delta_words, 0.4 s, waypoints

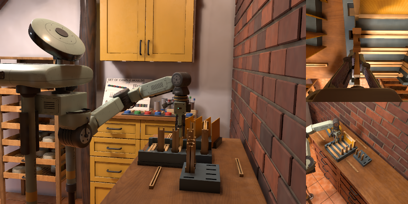R 128 318 1448, 0 100 0, -17 0 -99, 9. Base. Camera 411, 0 12 99, 100 -2 0

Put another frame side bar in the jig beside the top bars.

R down 1 open 15 B500500500
